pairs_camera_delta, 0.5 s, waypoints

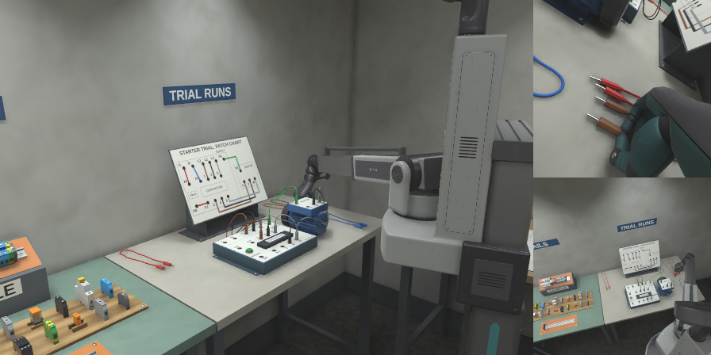R 190 153 2036, 15 95 28, -80 29 -53, 0, tips 18 38 103, 20 55 102, 6 37 87, -9 31 78, -19 32 71. Base. Camera 667, -1 -97 -26

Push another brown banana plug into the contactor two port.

position x=+0 y=+2 z=+1 rotation rx=+0.4 ry=-0.1 rz=+0.3 thumb thumb_x=+0 thumb_y=+4 thumb_z=+1 index index_x=+1 index_y=-5 index_z=+0 middle middle_x=+0 middle_y=-1 middle_z=+0 ring ring_x=+1 ring_y=+0 ring_z=+0 little little_x=+1 little_y=+1 little_z=+0 | base forward=+0 left=-1 turn_left=+0.0
